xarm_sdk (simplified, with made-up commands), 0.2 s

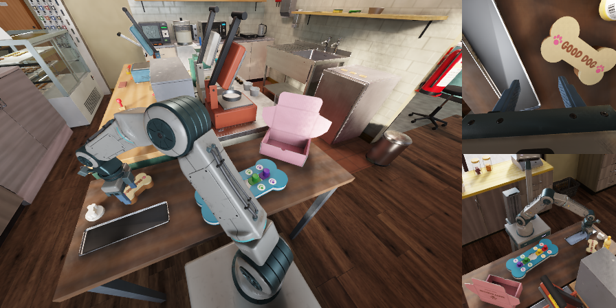R 464 359 98, 0 0 -100, 97 -25 0, 62. Base. Camera -1 118 638, 66 -28 -69, -39 -92 0
arm.set_servo_cartesian([464.3, 359.1, 98.2, -179.9, 0.1, 75.7])
arm.set_gripper_position(481)
base.move(0.0, 0.0, 0.0)

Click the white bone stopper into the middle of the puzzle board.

arm.set_servo_cartesian([474.7, 414.6, 98.0, -179.9, 0.1, 84.2])
